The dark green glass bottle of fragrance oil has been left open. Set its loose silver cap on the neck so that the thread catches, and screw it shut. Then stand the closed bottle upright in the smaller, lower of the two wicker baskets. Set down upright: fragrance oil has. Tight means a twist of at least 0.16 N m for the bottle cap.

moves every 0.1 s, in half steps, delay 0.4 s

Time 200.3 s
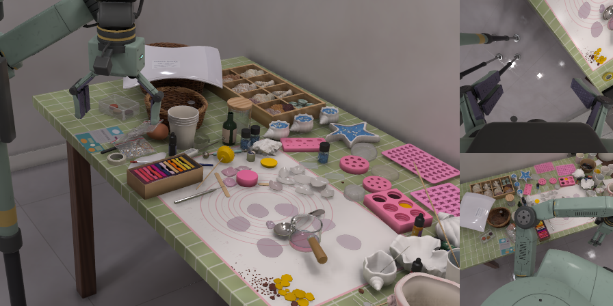C528 R459626519500600500598500481120e442594603

hold
R507504510
R517510525500498500491
R531518546500496500500
R542524563500494500486
R551528579500494500500
R559534591500492500489
R562536596500492500500
R566538598500492500488
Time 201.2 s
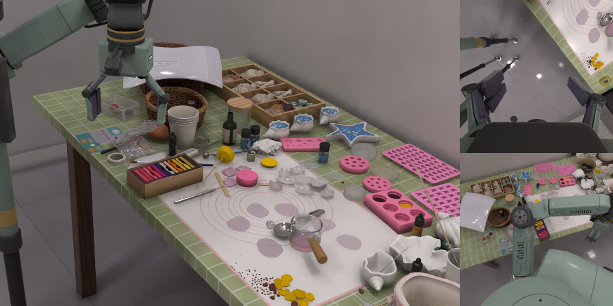C528 R462628524500600500598500482111e441596607

R567538600502492499500
R566538598502492499488
R566536598502492499500
R566538598500492500487
R566538598500490500500
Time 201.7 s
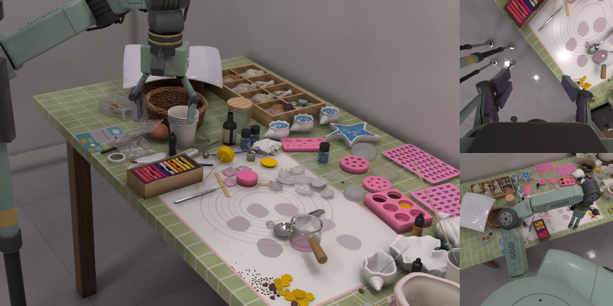C528 R479638549500600499599500489089e439603624

R565538601502490499488
R564536599502492499500e489506519
R566536598502492499488e488502515
R566536598502492499500
R567538600502492499489
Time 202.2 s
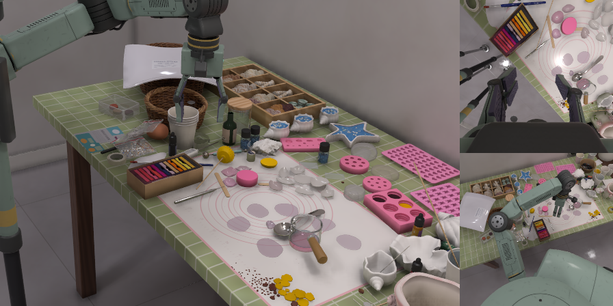C528 R496647575500600499600500497071e435611636

R566540598501492497500
R564544595501492497491
R562552588502492499500
R560566585502492499500
R549572569502494499500
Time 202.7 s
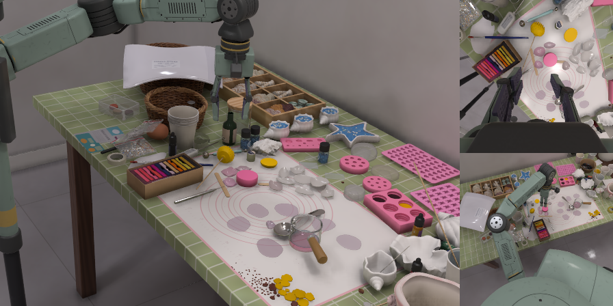C528 R513657601499600500600501504051e434614639

R535572551501496497500
R526562531501496497500
R517548522
R511530512
hold
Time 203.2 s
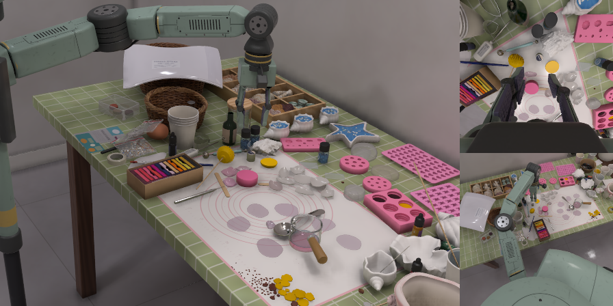C528 R526671621499600500599501510045e439623635

hold
hold
hold
hold
hold
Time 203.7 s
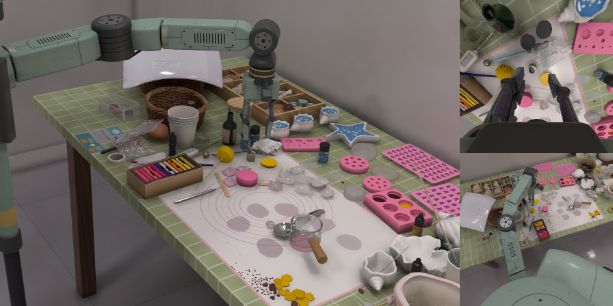C528 R530682626500600500599500512045e441628634

R493516497500500500486
R488532496
R488546496
R492550498
R494552499
R498544501
R500530500
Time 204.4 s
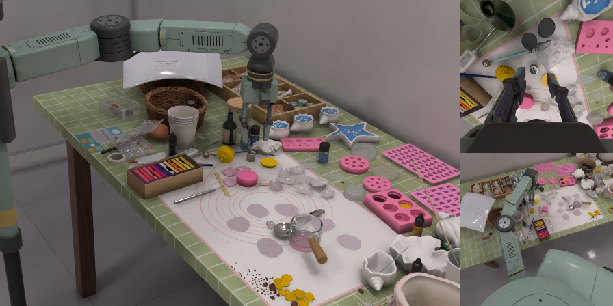C528 R529684626500600500599500512040e439630636

R500520500
hold
hold
hold
R500500500500500500469
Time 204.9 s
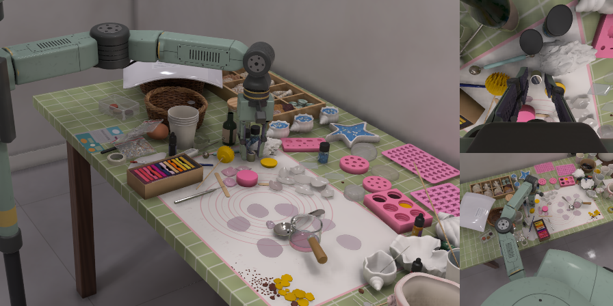C528 R528696626500600500599500512031e438635638

hold
hold
hold
hold
hold
hold
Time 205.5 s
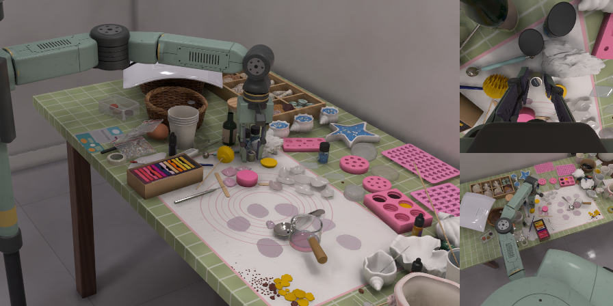C528 R528697626500600500599500512026e438636639

hold
hold
hold
R500480500500482500500
R498458501500464500500
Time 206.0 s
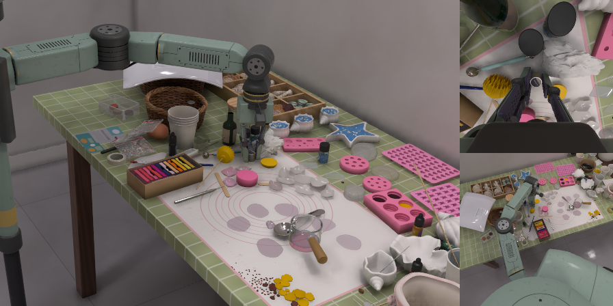C528 R528697626500600500599500512020e438636639

R499434503500444500500
R498418504500428500500
R498410504500416500500
R496416505501410502500
R494432509498404501500
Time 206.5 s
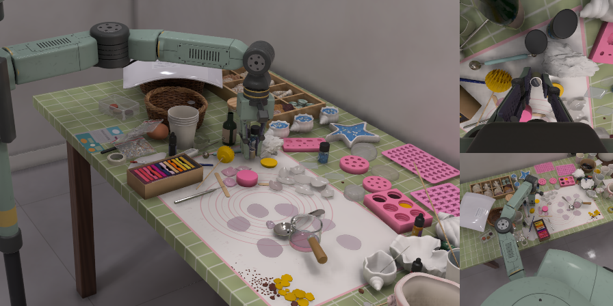C528 R528694626500600500597500524019e438634639

R491454516500402500500
R487472521500402500500
R487480521500400500500
R487486521500398500500
R487490523500398500500
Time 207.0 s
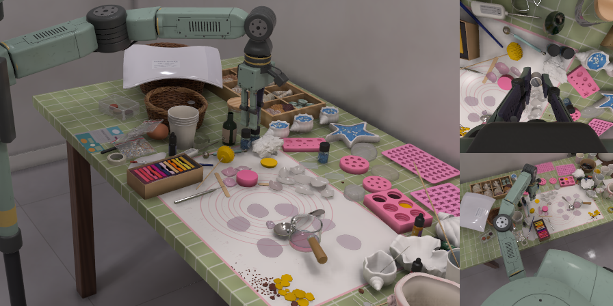C528 R527674627500600500562500578019e438623637

R485496524498398501500
R485498524498400501500
R485500524500402500500
R487500523501398502500
R487500523500398500500
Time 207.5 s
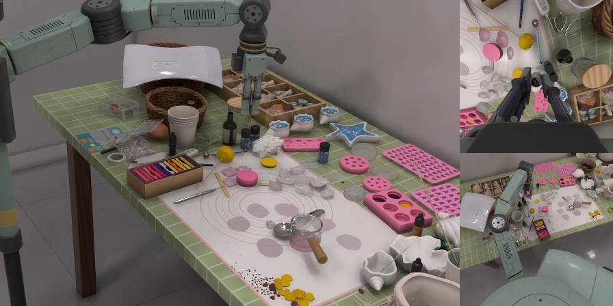C528 R524668633501600500470500595019e434619640

R487500523500400500500
R483502526500398500500
R485502524498400501500
R486500522500408500500
R487500521500416500500
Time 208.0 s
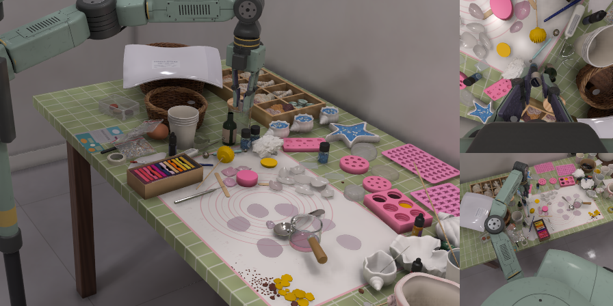C528 R521667638500600500410500545019e431617644

R490500517500432500500
R495502511500452500500
R499500506500474500500
R499500503
hold
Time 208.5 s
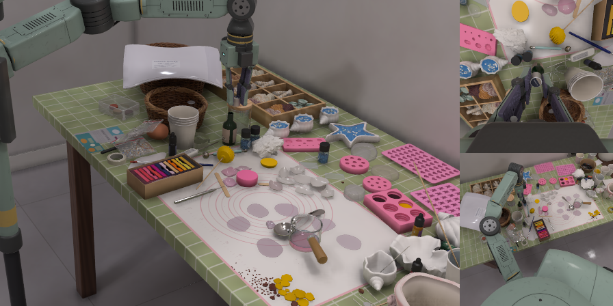C528 R517668645500600500411500454019e426615648

hold
hold
hold
hold
R494512506
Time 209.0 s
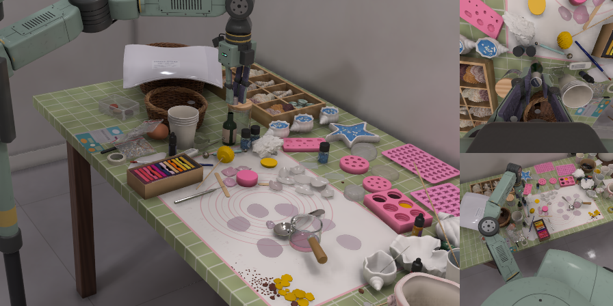C528 R516668646500600500424500435019e426615648

R490524509
R491530511
R494528506
R497522502
R498518501
R500514500
R500514500
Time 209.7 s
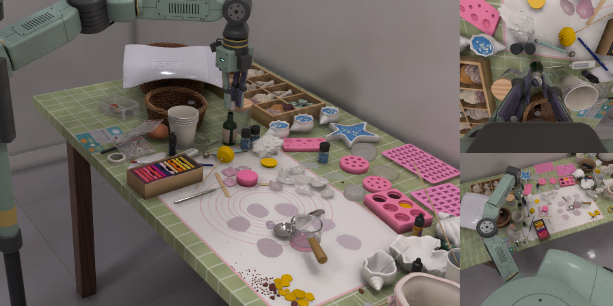C528 R514672648500600500424500435019e424617650

R500514500
R500514500
R500512500
R500512500
hold
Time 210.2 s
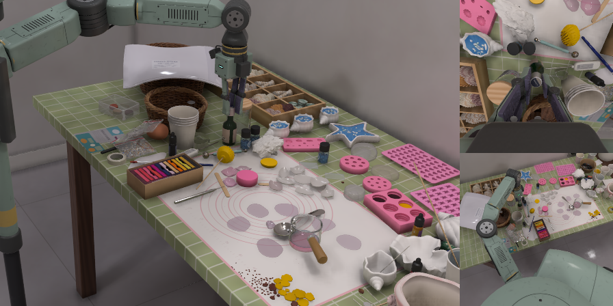C528 R514677648500600500424500435019e424619651

hold
hold
R500504500
R500510500
R500516500500514500500
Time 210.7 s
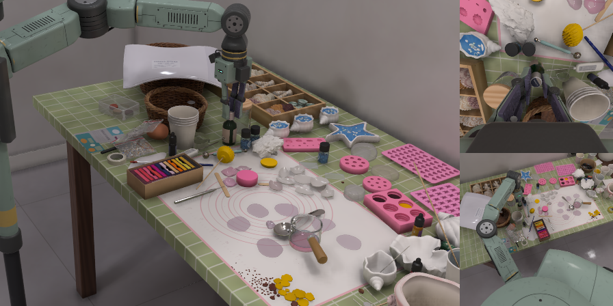C528 R514679648500600500424500435019e424620652

R500522500500540500500
R500528500499568503500
R501532502499586503500
R501538502498596501500
R499540503500600500500
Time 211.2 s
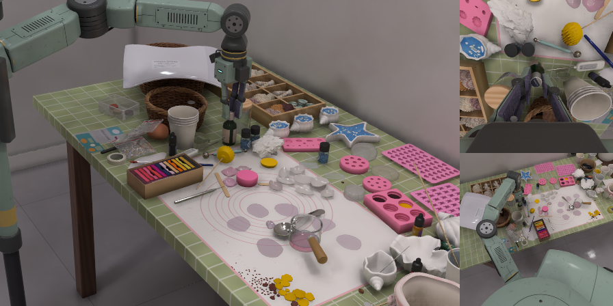C528 R514679648500600500422500438019e424620652

R501540502500598500500
R501542502499598503500
R501542502499600503500
R501542502501600502500
R501544502500598500500
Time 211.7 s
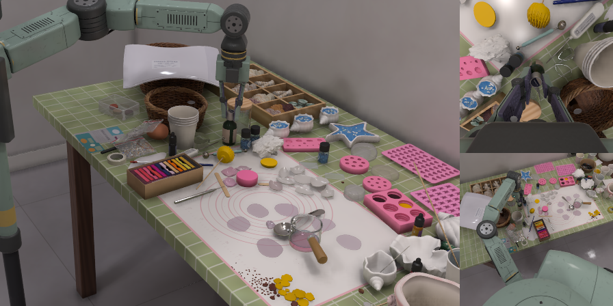C528 R514680648501600500400501506019e424622652

R503544501498600501500
R503542501499600503500
R503542501499598503500
R503542501498598501500
R503544501498600501500
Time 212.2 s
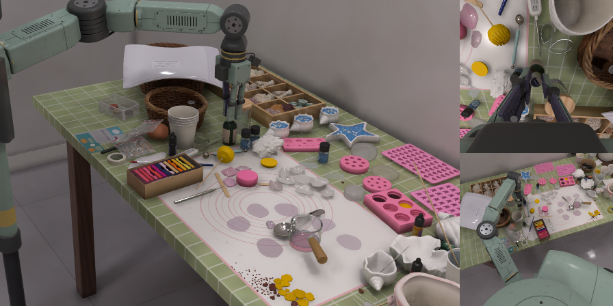C528 R514680648501600501447500585019e424624653

R503544501500598500500
R503544498500600500500
R502542499499600503500
R502542499499598503500
R502542499498598501500
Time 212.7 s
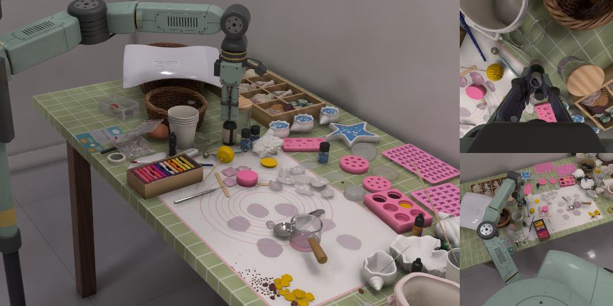C528 R514680648501600500522500598019e424625653

R502544499498600501500
R502544499499600503500
R501542497501598502500
R501542497498598501500
R501544497498590501500
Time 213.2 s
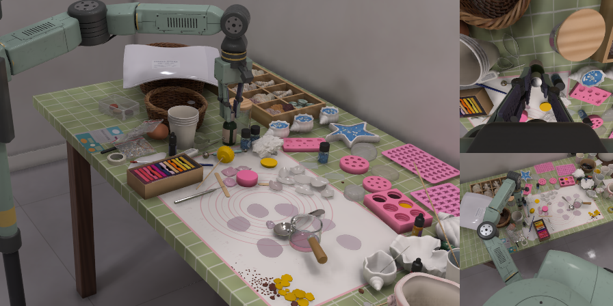C528 R514680648501600500592499538019e424626653

R501544497499566503500
R501542497499550503500
R501544497498544501500
R501544497498544501500
R499544498499544503500
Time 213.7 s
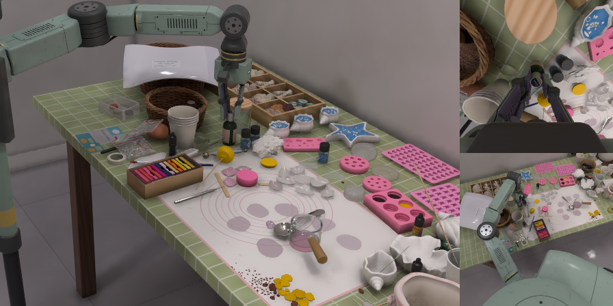C528 R514680648501600500591499459019e424627653

R500544500499538503500
R504506502500490500500
R502506503
hold
hold
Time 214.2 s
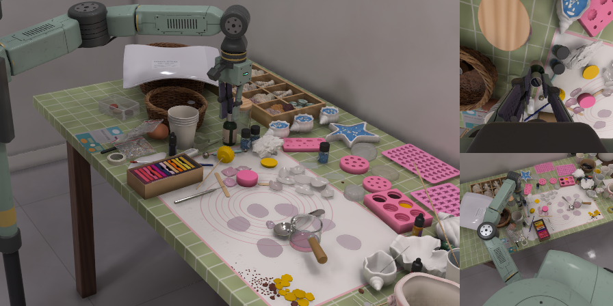C528 R514680648501600500570499428019e424627653

hold
R498486501
R497464502498500501500
R494436506498500501500
R488420511
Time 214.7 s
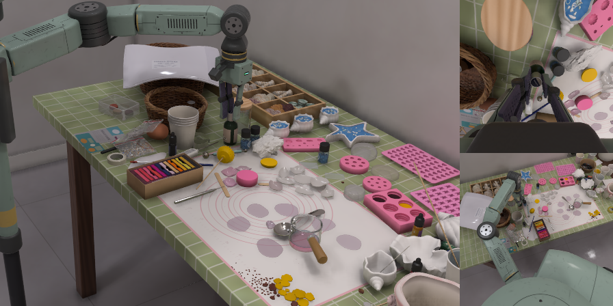C528 R515680648502600501575499434019e424627653

R476416518
R463424527
R445442540
R431466549499500503500
R424488556
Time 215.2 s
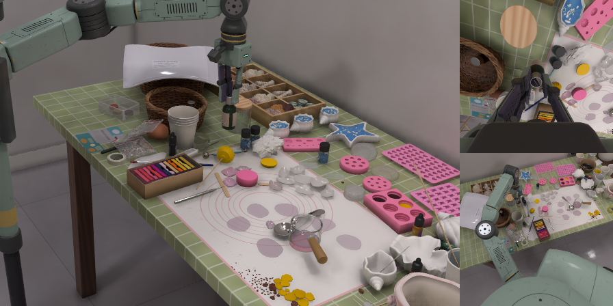C528 R513667650501600500575499434019e423621652

R421498558
R420504556
R423502554
R428502551
R435502546
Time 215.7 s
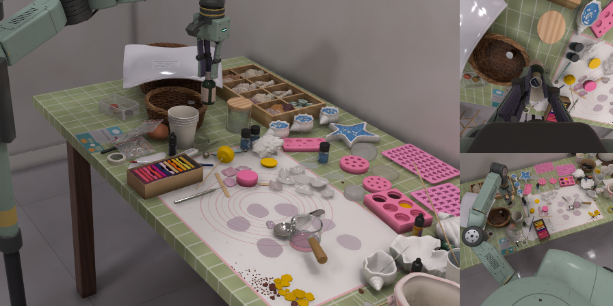C528 R497656662500600500575500434019e411615660

R450502536
R465502526
R480500513
R493500504500500500500
hold
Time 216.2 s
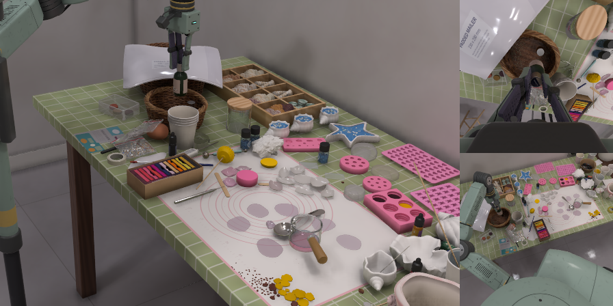C528 R479657675500600500575500434019e392616669

hold
hold
R499518496
R499536491
R499556491
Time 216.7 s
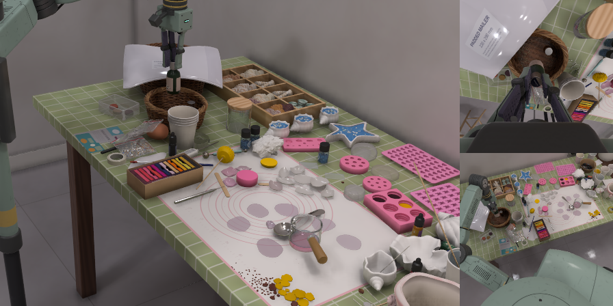C528 R475657677500600499575500434019e387616670

R499562491
R499564496
R501556497
R499544498
R499530498
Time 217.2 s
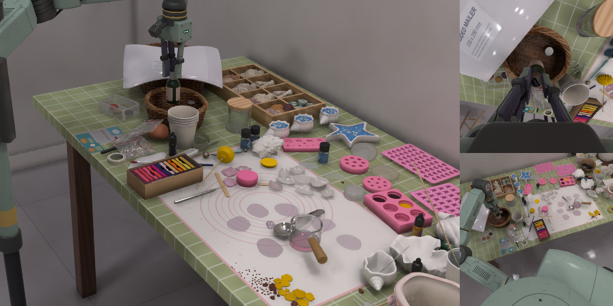C528 R475666676500600500575500434019e386619671

R500518500499500498500
R500512500
hold
hold
R500500500
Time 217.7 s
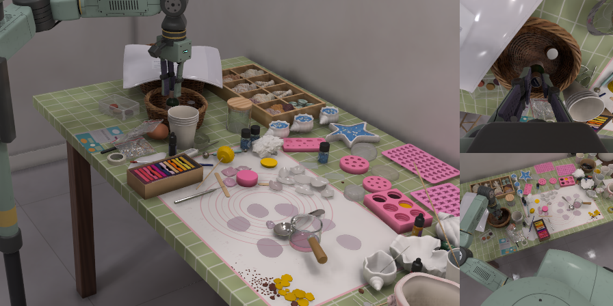C528 R475678675500600499575500434019e385626673

hold
hold
hold
R500500500500500500526
hold
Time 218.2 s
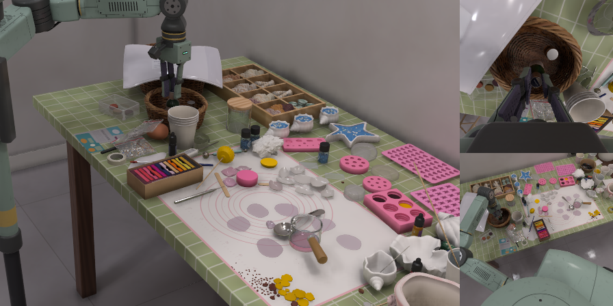C528 R475678675501600499575499434019e385626673

hold
hold
hold
hold
R500494500
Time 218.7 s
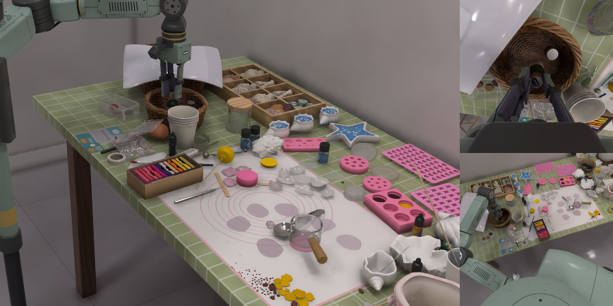C528 R475678675501600499575499434028e385626673

R500480500
R500462500
R500442500
R500428500
R500422500
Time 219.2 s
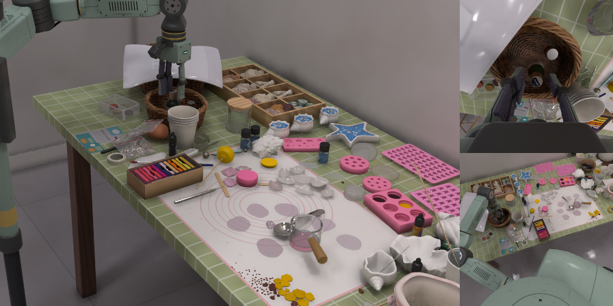C528 R475677675501600499575499434046e385626673

R500428500
R500440500
R500458500
hold
R500496500
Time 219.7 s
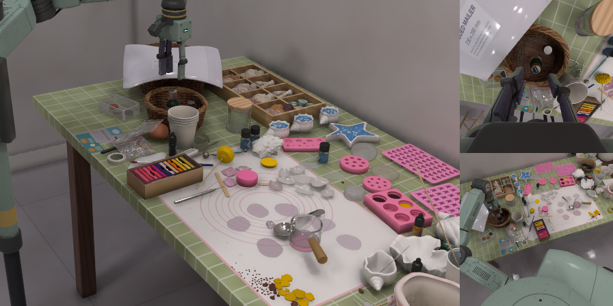C528 R475661675501600499575499434046e386619671

hold
hold
hold
hold
hold
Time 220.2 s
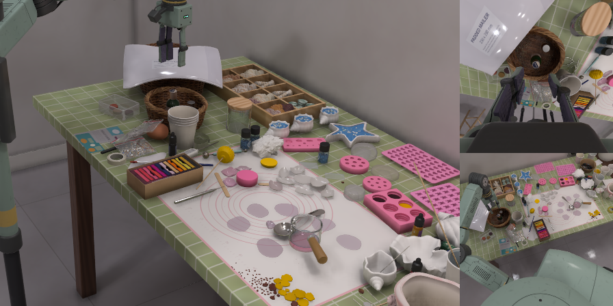C528 R475654675501600499575499434046e387614670

hold
hold
hold
hold
hold
